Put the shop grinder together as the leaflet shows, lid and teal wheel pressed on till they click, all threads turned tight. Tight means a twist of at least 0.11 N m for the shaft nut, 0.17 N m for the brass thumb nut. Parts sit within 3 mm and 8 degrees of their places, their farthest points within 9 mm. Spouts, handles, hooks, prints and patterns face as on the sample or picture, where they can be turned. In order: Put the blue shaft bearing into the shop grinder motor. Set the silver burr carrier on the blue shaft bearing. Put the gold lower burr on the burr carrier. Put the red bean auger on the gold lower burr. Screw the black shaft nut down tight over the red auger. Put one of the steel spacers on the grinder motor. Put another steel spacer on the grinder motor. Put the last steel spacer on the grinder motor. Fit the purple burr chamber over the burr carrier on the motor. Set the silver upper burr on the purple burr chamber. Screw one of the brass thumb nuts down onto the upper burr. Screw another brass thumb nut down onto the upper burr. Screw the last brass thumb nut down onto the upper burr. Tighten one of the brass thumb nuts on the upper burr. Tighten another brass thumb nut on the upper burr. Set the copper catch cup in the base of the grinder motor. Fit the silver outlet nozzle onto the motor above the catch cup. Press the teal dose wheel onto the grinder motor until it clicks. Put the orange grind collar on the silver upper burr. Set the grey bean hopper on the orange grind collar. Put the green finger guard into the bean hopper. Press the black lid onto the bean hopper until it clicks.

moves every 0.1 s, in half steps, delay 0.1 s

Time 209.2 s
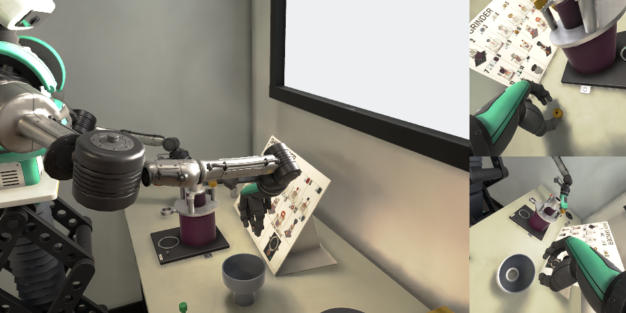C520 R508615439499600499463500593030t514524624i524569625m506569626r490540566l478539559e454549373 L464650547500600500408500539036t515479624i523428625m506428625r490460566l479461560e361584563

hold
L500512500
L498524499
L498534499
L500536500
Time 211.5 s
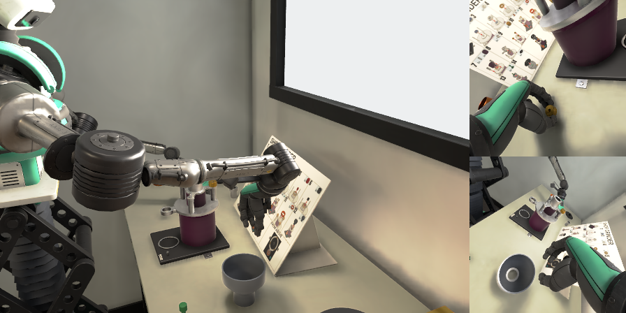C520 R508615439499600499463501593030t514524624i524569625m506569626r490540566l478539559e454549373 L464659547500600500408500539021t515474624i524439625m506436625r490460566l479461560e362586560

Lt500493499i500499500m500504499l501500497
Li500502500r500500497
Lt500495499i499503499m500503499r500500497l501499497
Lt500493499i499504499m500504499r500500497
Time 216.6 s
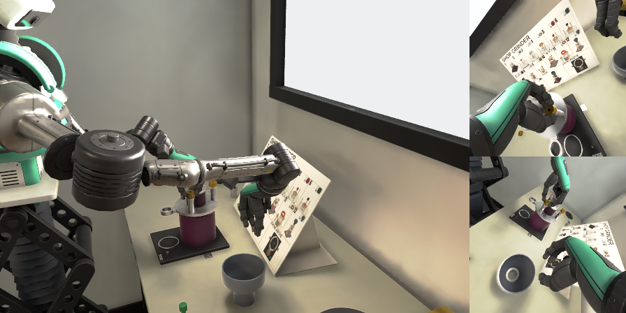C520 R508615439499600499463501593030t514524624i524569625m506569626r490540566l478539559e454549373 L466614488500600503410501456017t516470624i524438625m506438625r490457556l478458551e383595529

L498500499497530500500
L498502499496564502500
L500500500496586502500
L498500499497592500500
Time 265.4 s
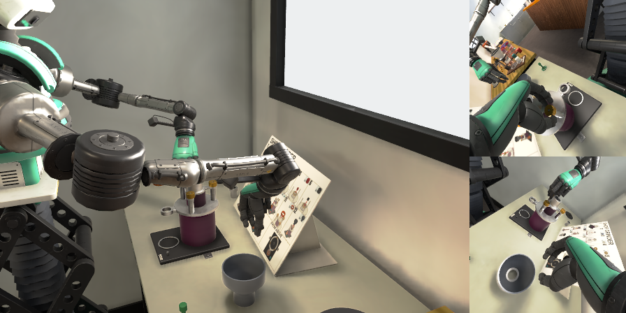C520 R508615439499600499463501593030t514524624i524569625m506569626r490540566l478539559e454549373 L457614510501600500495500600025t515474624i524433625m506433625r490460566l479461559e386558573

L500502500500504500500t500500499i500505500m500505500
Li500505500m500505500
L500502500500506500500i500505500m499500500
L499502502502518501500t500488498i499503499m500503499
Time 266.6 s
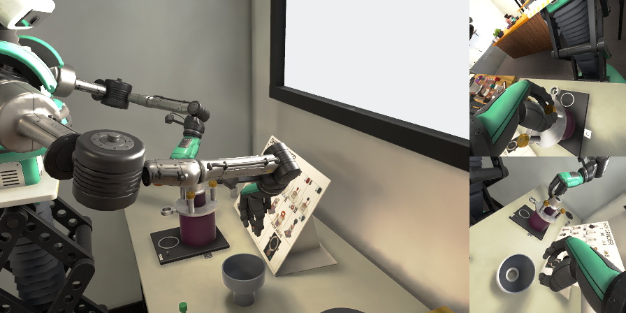C520 R508615439499600499463501593030t514524624i524569625m506569626r490540566l478539559e454549373 L457614510501600499544500590015t520469624i524440625m505439625r490460561l479460555e397557566

L500498500500538500500t494475490r500499497l500499498
L501498498503530500500
L500498497503522500500
L498498499500516500500t493475490r499499499l500499499
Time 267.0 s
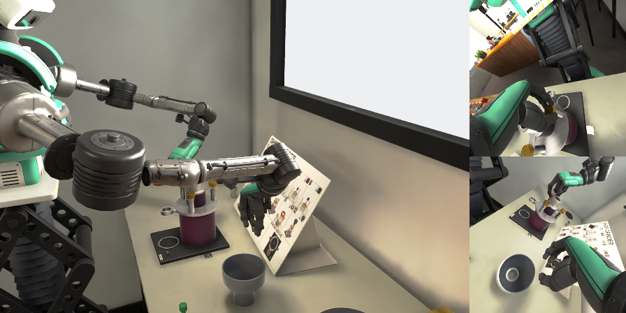C520 R508615439499600499463501593030t514524624i524569625m506569626r490540566l478539559e454549373 L457614510500600500565500576015t520469624i523440625m506439625r491459557l479459552e402556561

L500498500500514500500
L500498500500514500500
L500498497500514500500t491475490r500498499l500500499
L500498497500514500500
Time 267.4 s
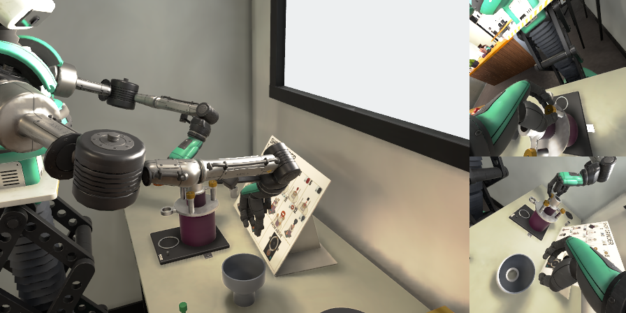C520 R508615439499600499463501593030t514524624i524569625m506569626r490540566l478539559e454549373 L457614510500600500572500569015t520469624i523440625m506439625r490458557l478458552e404556559

L500498497500516500500
L500498497500516500500
L500498497500514500500t490475490i499512496
L500498497500514500500
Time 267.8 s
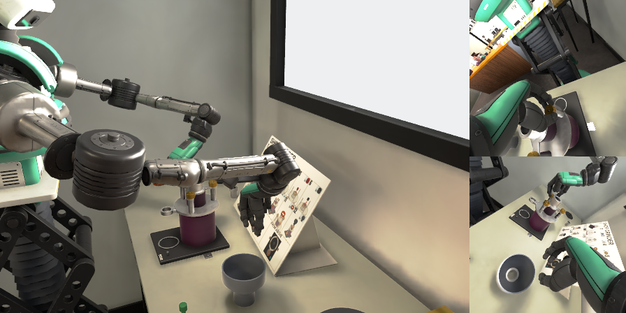C520 R508615439499600499463501593030t514524624i524569625m506569626r490540566l478539559e454549373 L457614510500600499579500562015t520469624i523439625m506439625r490457556l478458551e405556558

L498498499501514498500
hold
hold
L497498500500504500500t497480493i498509497m499509496
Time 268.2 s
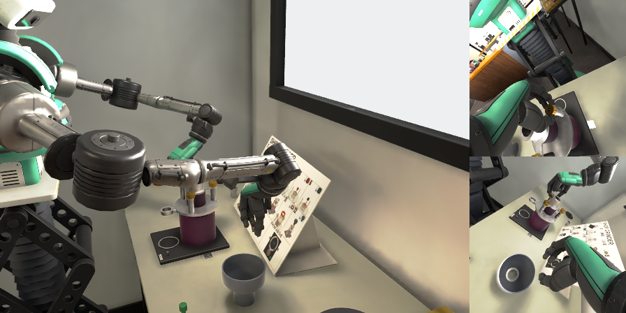C520 R508615439499600499463501593030t514524624i524569625m506569626r490540566l478539559e454549373 L457614510501600500583500555016t514470624i525439625m507439625r490457556l478458551e407555556

Lt499493498i499503499m500503499
L498498499502506501500t500501500i500499500m500499500
L498498499502498501500t500501500i500499500m501498500
L498498499500462500500t499501500i500498500m500498500e479500524
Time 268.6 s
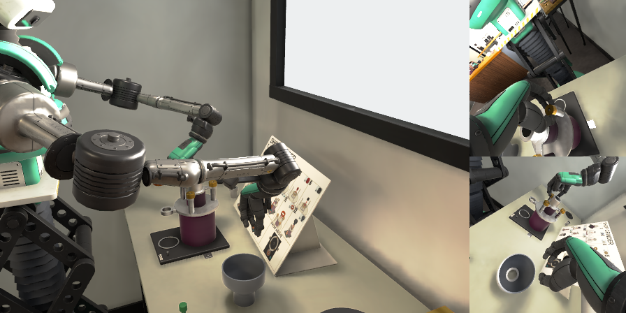C520 R508615439499600499463501593030t514524624i524569625m506569626r490540566l478539559e454549373 L457614510500600500584500554018t514471624i525438626m506438625r490457556l478458551e407555556

L499496502498424499500t499501500i500498500m500497500
L499498502500404500500t500503500i500494500m500496500r500501501l500501501
L499498502500404500500i499495500m500496500r500501502
L499500502498436499500t501502500i499497500r500502506l501502505
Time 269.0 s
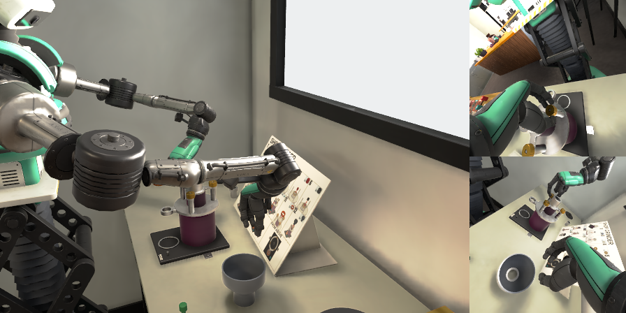C520 R508615439499600499463500593030t514524624i524569625m506569626r490540566l478539559e454549373 L457614510500600500555499584024t513474625i525435626m506435625r490457556l478459551e400557563

L500502500t501499500r500501504l501501504
L501502498r500502507
L501502498500500500500l500500502
L500500500r500501504
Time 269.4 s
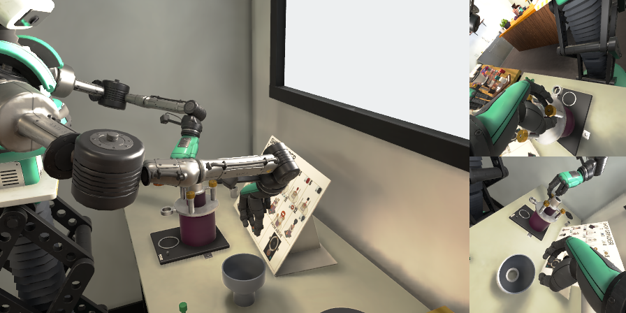C520 R508615439499600499463501593030t514524624i524569625m506569626r490540566l478539559e454549373 L457614510501600500530500596027t514475625i524432626m506432625r490459562l478460555e393558568

Lr500500502l500500502
hold
Ll500500502
Lt500494500i500506500m500505500l501501502
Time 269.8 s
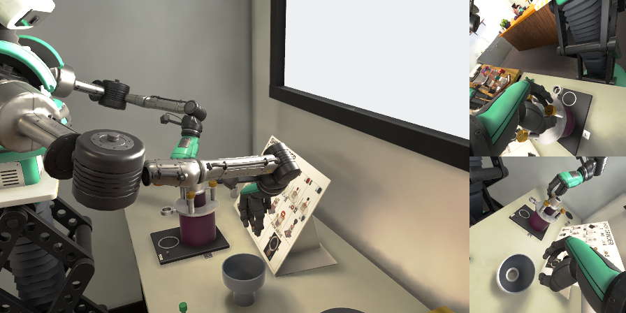C520 R508615439499600499463501593030t514524624i524569625m506569626r490540566l478539559e454549373 L457614510501600500530500596027t515474625i524432626m506432625r490460566l478460558e393558568

hold
L500500500500502500500t500494500i500506500m500505500
L500498500499504502500t500500499i500506500m500505500
Lt501493498i499504499m500503499e506494500
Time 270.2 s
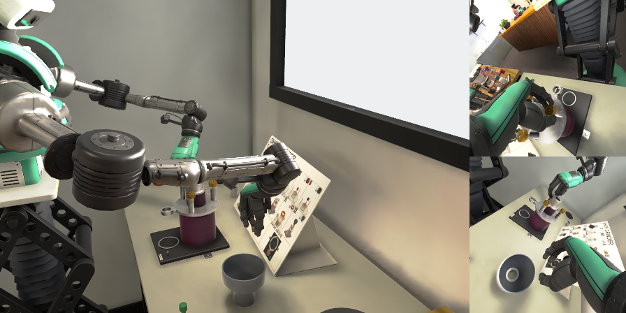C520 R508615439499600499463501593030t514524624i524569625m506569626r490540566l478539559e454549373 L457614510501600500530500595019t515471625i524438626m506437625r490460566l479461559e393558568

L498500499500504500500t502479493i498509496m499508496r500500498l500499498
L500500500501510498500t503467487i497513494m499512493r500500497
L500498500500524500500t504464485i497515494m499514493l501500497
L498498499500536500500t504466485r500500497l501500498
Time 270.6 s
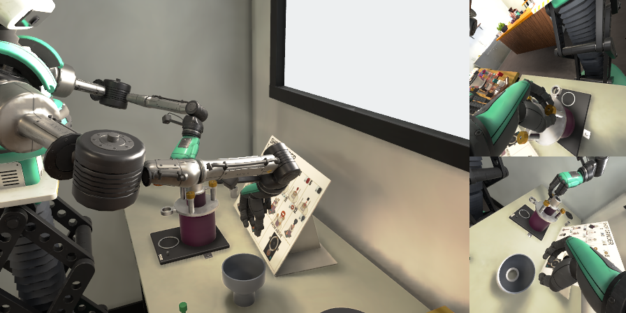C520 R508615439499600499463501593030t514524624i524569625m506569626r490540566l478539559e454549373 L457614510501600500536500593016t515469624i524439625m506438624r490460564l479461557e394557567

L498498499500540500500t503467486i497516494r500500497l501499498
L498498499500540500500r500500497l500500498
L498498499500540500500i498517493r500500497l500500498
L497498500500540500500
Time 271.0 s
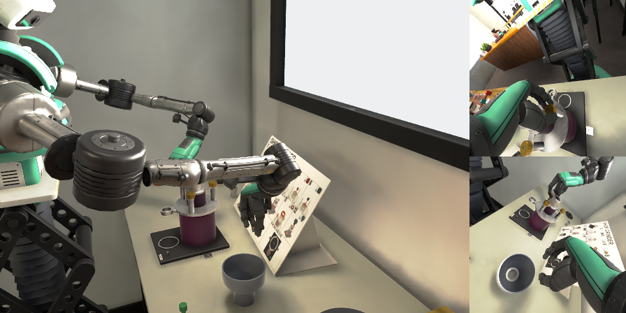C520 R508615439499600499463501593030t514524624i524569625m506569626r490540566l478539559e454549373 L457614510501600499559500580015t519469624i523438625m505440624r490460561l479460555e400557563

L496498499502542501500t496468486i498519493r500499497l500499498
L496498499502536501500
L494498500500526500500t492468486m501511495l500499498e516488487
L496498502500518500500t491468486r499499498
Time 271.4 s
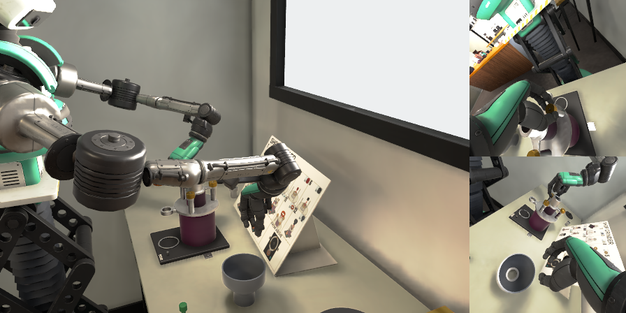C520 R508615439499600499463501593030t514524624i524569625m506569626r490540566l478539559e454549373 L457614510500600499578500563013t523468624i524438626m504441624r490459558l479460553e405556558

L496498502502514501500
L494498500502514501500t489469485r499499499l500499499
L494498500500514500500
L499498502500498500500t487469485r500498499
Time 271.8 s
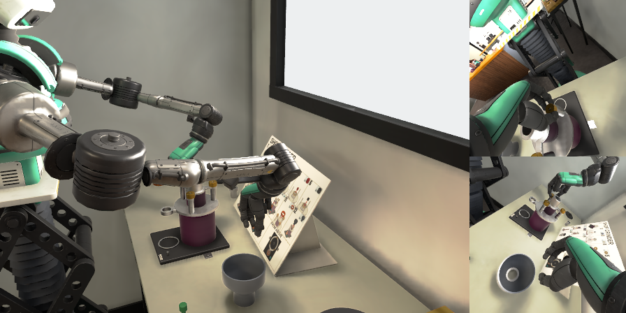C520 R508615439499600499463500593030t514524624i524569625m506569626r490540566l478539559e454549373 L457614510500600499583500555013t523468624i524437626m504441624r490458556l478459551e407555556

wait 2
Lt487470486m501512494
L498500499
Rm500501499 Lt491473489i497516494m501510495
R496486505 Lt494489496i499507498m501504498
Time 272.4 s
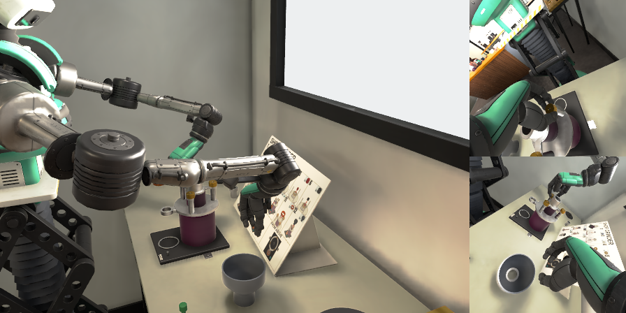C520 R508615439499600499463501593030t514524624i524569625m506569626r490540566l478539559e454549373 L457614510500600499582500558014t521468624i524437626m504440625r490457556l478458551e407555556

R494472510500498500500m500501500 L498498499t501500500i500499500m500499500
R489468528500496500500 Lt500501500i500499500
R481474547500492500500 L498498499501502498500t499501500i500498500m500498500
R469482573500488500500 Lt498501500i500498500m500497500
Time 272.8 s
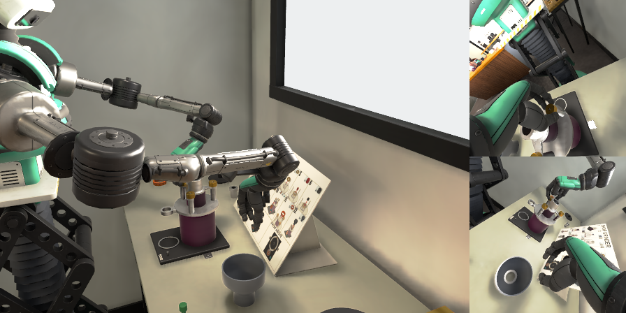C520 R507611441499600499462501593030t514524624i524569625m506570625r490540566l478539559e454548373 L457614510500600499582500557017t523470624i524436626m504439625r490457556l478458551e407555556

R462486591500486500500 Lt498504500i500496500m500495500
R457490603500484500500e522508548 Lt495506500i500496500m501493501r500501502l500501501
R455492604500484500500e524504555 L500496500t493506499m501495500r500502506l501502505
R455492604500484500500e524504561 L499484504t495502499m502497500r500502505l500502504
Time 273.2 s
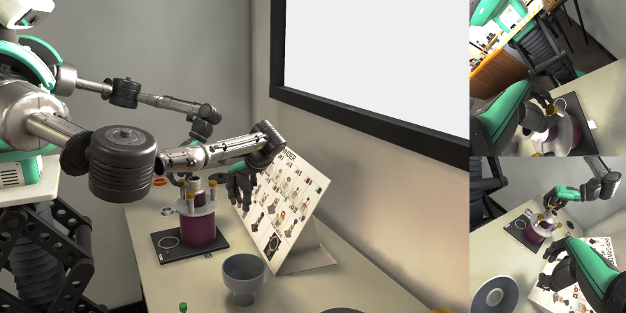C520 R500608459499600499454501589030t514524624i524569625m506570625r490540566l478539559e458549380 L457614509501600500582499557026t520474625i524432626m504434625r490457556l478458551e407555556

R455492604500484500500e522506566 L499468507500498500500t497500500r500501507l501502504
R455492604500484500500e520506572 L499464523500490500500r500501505l500501505
R457490603501484498500e517504575 L499468541500484500500r500501504l501500504
R457492600503484500500e514504578 L496486566500474500500r500500502
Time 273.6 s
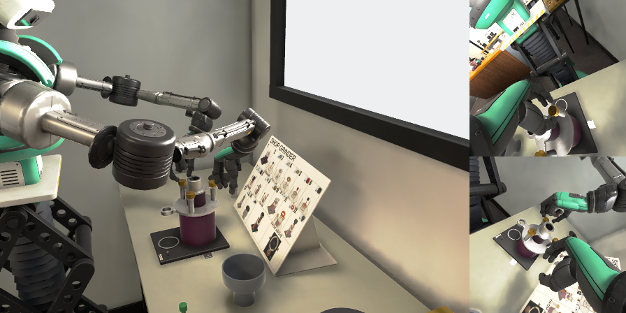C520 R491607480499600498444501583030t514524624i524569625m506570625r490540566l478539559e462550394 L457609511501600500581499559030t515476624i524431626m506431625r490459564l478461557e406553559

R459494597500484500500 L495498583499466502500i499500499r500500501
R465500583500486500500 L494506595499462502500
R472510566500490500500 L495508598500460500500
R482516543501494498500 L496508600502460501500
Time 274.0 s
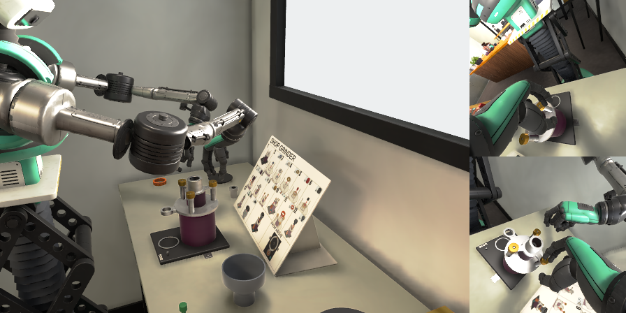C520 R483606499499600498435501576030t514524624i524569625m506570625r490540566l478539559e464551410 L456608527501600499566500575030t515476624i524431625m506431625r490460566l479461559e398552567

R489518525501496498500 L495508598502460501500e456490533
R495514509 L496508597500460500500e461488530
R497508503 L496508597500460500500
L494510595500462500500
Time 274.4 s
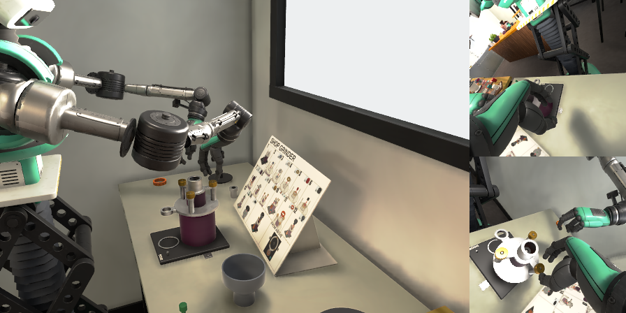C520 R480609506500600499432501574030t514524624i524569625m506570625r490540566l478539559e463553417 L456609547500600500542500591030t515476624i523431625m506431625r490460566l479461559e388550574

L494508593502462501500
L498508582503466500500
L498512567501474498500
L498514548500482500500
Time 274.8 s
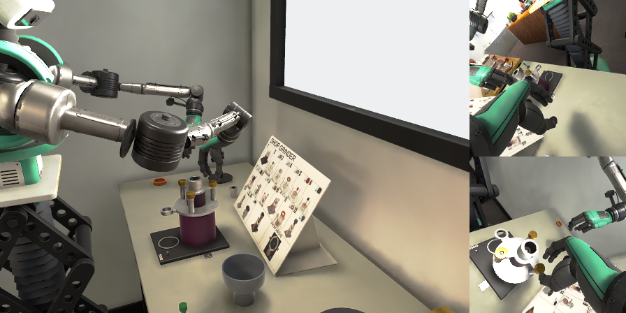C520 R480610506500600499432501574030t514524624i524569625m506570625r490540566l478539559e463553417 L455611566500600500517500599030t515476624i523431625m506431625r490460566l479461559e383550577

L498512533500488500500
L500508516500492500500
hold
L500500500
